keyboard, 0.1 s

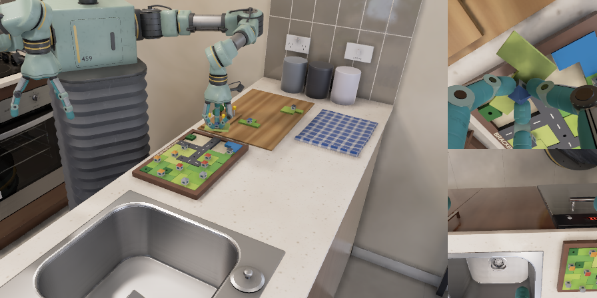R -445 460 999, 0 100 0, 87 0 50, 142, tips 0 -82 147, 71 41 147, -71 41 147. L 6 618 1259, 2 100 0, 88 -2 -47, 15, tips 0 13 145, 14 -8 146, -15 -9 146. Base. Camera 694, 2 49 87, 100 -5 0

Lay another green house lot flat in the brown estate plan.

L> a15 f3 s7 e4 x15
